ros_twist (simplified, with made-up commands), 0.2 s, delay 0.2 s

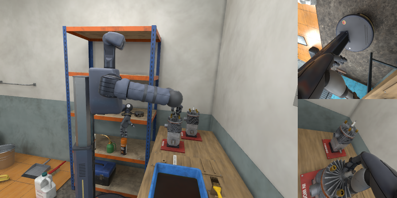R 560 98 271, 1 3 -100, 93 36 2, 11, tips 8 34 123, 24 60 124, 7 62 125, -10 43 56, -22 42 51. L 199 150 119, 26 -88 -40, 57 -20 80, 96, tips 15 12 123, 21 -106 124, 4 -106 125, -13 -107 122, -28 -104 102. Base. Camera 116 -969 602, 20 96 -18, 98 -19 5

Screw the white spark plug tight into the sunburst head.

right_twist: {linear: {x: -0.001, y: -0.002, z: 0.000}, angular: {x: 0.02, y: 0.00, z: 0.02}}
right_gripper: {position: 0.016}
right_thumb: {thumb_x: -0.016, thumb_y: -0.052, thumb_z: 0.009}
right_index: {index_x: 0.005, index_y: 0.032, index_z: 0.004}
right_middle: {middle_x: 0.001, middle_y: 0.027, middle_z: 0.005}
right_ring: {ring_x: 0.000, ring_y: 0.000, ring_z: 0.000}
right_little: {little_x: 0.000, little_y: 0.000, little_z: 0.000}
left_twist: {linear: {x: 0.000, y: 0.000, z: 0.000}, angular: {x: 0.00, y: 0.00, z: 0.00}}
left_gripper: {position: 0.096}
left_thumb: {thumb_x: 0.000, thumb_y: 0.000, thumb_z: 0.000}
left_index: {index_x: 0.000, index_y: 0.000, index_z: 0.000}
left_middle: {middle_x: 0.000, middle_y: 0.000, middle_z: 0.000}
left_ring: {ring_x: 0.000, ring_y: 0.000, ring_z: 0.000}
left_little: {little_x: 0.000, little_y: 0.000, little_z: 0.000}
cmd_vel: {linear: {x: 0.000, y: 0.000}, angular: {z: 0.00}}
